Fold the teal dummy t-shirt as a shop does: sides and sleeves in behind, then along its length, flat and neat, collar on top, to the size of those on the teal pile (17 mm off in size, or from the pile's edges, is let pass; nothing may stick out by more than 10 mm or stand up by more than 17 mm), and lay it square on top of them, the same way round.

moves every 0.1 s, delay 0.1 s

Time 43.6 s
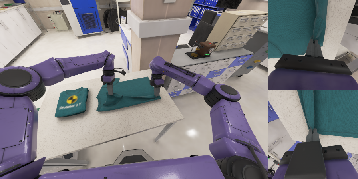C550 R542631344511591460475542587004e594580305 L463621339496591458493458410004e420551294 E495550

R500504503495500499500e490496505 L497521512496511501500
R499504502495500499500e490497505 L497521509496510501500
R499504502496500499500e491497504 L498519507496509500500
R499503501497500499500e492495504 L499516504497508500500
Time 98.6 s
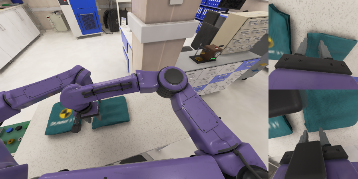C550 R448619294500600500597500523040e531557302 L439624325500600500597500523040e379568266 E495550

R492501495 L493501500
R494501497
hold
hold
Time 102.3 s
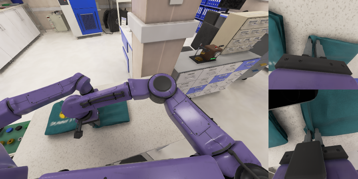C550 R448633293507600502597492524015e526563301 L440633325507600502597493523015e378572264 E495550

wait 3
R501501500500500501493 L500500500500500500493
R502501501500501501493 L501500500500500500493
R503500501 L502500501500500500495
hold
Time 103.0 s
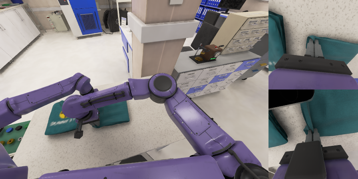C550 R448633293507600502597493523007e526563301 L440633325507600502597493523006e377572264 E495550

R502501501 L502500501
R502501501499500500495
hold
hold
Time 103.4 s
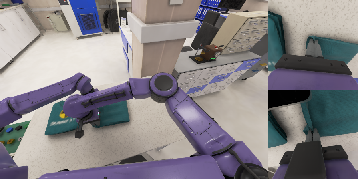C550 R448633294506600502597493523005e527562302 L441633326507600502597493523003e378572265 E495550

R501501500
hold
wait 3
R502495501500500501500 L501494500499499501500
R503487501500500502500e507495503 L502486501499499503500
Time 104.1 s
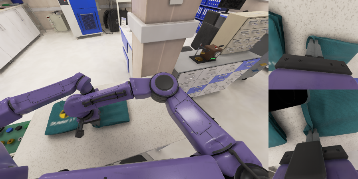C550 R449633294506600501597494523005e528562302 L441633326507600502597493523003e378572265 E495550

R506476502499500503500e514490505 L505475502498499504500
R509468502499500504500e519486506 L507467502498500505500
R514462504499500504500e524483507 L511461503498500505500
R518458504499500503500e527480506 L515458504499500504500
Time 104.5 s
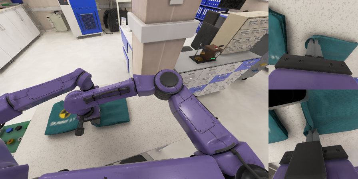C550 R451625294502600501597498523005e533558304 L442625326502600500597498524003e381567269 E495550

R523458505e528478504 L522458505
R527459506e529476502 L527459506
R530462507e530478502 L531462507
R532464507e533480501 L533465508
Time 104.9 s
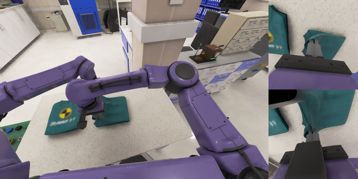C550 R459611296500600500597500523005e544550305 L450610328500600500597500524003e387560275 E495550

R536468508e536482501 L536469509
R539470509e539484500 L539471509
R542475509e542487499 L542476510
R544480510e543492499 L544480510
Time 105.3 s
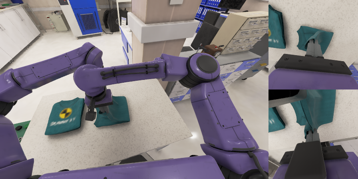C550 R469601299499600500597500523005e553546306 L460601331500600499597501524003e394556281 E495550

R546486510e545495498 L546486511
R547490511e546498497 L546491511
R548494511e546501495 L547495511
R548497511e546504494 L547498511
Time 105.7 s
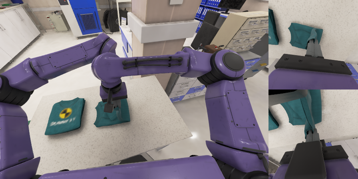C550 R486595303499600500597500523005e572544305 L477595335499600499597501524003e410552290 E495550

R545502510e544507493 L544502510
R540507509e538510494 L540507509
R531510507e530511495 L531510507
R522509504 L521509506
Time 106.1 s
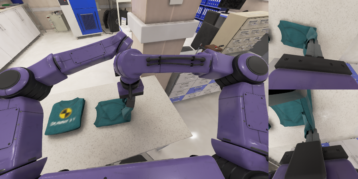C550 R501596306500600500597500523005e586547303 L492596338499600499597501524003e423552295 E495550

R508505501 L507505502
R494500498 L494500499
R481496496 L481496495
R472495494e474493506 L472494493
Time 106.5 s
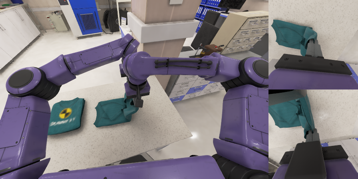C550 R503597307500600500597500523005e585547303 L494597339500600500597500524003e422553295 E495550

R466496492e468494507 L466496492
R462499491e464496507 L463498491
R461504491e462497506 L461503491
R460508491e462500506 L460507490
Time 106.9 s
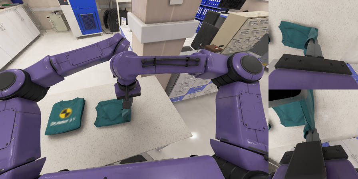C550 R492596304501600500597499523005e574545305 L483596336500600500597500524003e411553291 E495550

R461512491e463503505 L461511490
R462515491e463507505 L462515491
R464518491 L464518491
R465521492 L465520491
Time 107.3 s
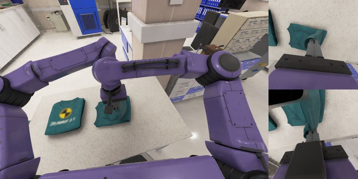C550 R479600301501600500597499523005e561546306 L470600333500600500597500524003e400556285 E495550

R467524492 L467523491e473516484
R468527493 L468525492
R471529493e471519502 L471528493
R473532494 L475530494
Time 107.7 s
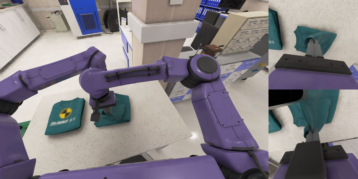C550 R467609298501600500597499523005e549550307 L458608330500600500597500524003e391561279 E495550

R476533495 L478534495
R479535495 L481536495
R483535496e484522501 L485535496
R487533497 L488533497
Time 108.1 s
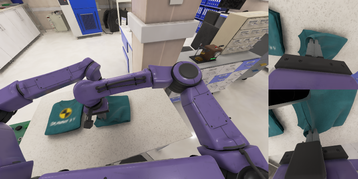C550 R459620296501600500597499523005e541557306 L451620328500600500597500524003e386567275 E495550

R492528499 L493527498
R496521499 L495520498
R498512499 L498511499
hold
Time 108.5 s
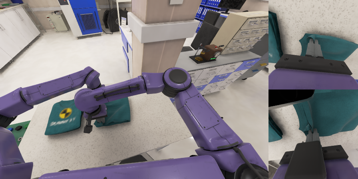C550 R456629296500600500597500523005e538561307 L448629328500600500597500524003e384570274 E495550

R500501500
hold
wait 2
R502493500 L501493500
R504486500e506495501 L503485500
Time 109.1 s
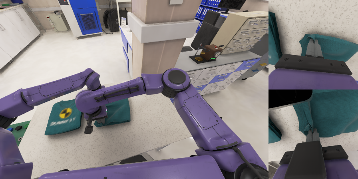C550 R456630296500600500597500523005e538561307 L448629328500600500597500524003e384570274 E495550

R508475501 L506475500
R513468502 L510467501
R518461503e521478500 L516460502500501500500
R524458504500500500500e526477500 L523457504
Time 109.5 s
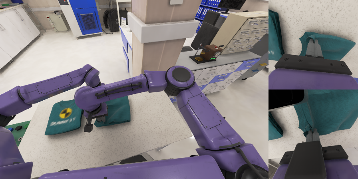C550 R459621296500600500597500523005e543556307 L450621328500600500597500524003e386565275 E495550

R530457506e532478500 L529457506
R535459508e536478499 L535460508
R539464509e540481499 L540465509
R542470510e542485498 L543471510
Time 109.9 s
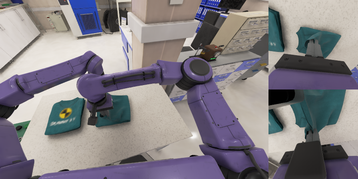C550 R468608298499600500597501523005e552550307 L459608330500600500597500523003e392560280 E495550

R546476511e546489497 L546476511
R549481512e549493495 L548481511
R551486512e551497494 L551486511
R552492511e551501492 L552492511
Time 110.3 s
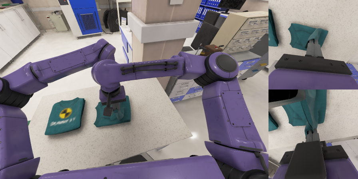C550 R485599302499600500597501523005e571546306 L476598334500600499597501523003e408554290 E495550

R553499511e552506491 L552500511
R553506511e551512490 L551507512
R552512512e550515488 L551513512
R550517512e547519487 L549517512
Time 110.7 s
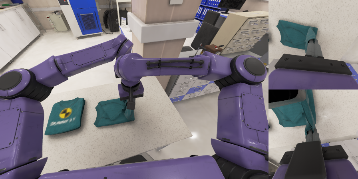C550 R500598306499600500597501523005e584548304 L491598337499600499597501523003e420553295 E495550

R548521511e545521485 L547521511
R544525510e540524485 L544525510
R539528508 L538528509
R533529507 L532529508
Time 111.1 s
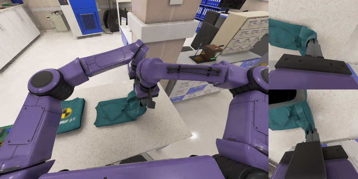C550 R518606310499600500597501523005e603557298 L509605342499600499597501523003e440558299 E495550

R525525505 L524526506
R517519504 L516520504
R505508501 L505508502
R494497499 L494497499
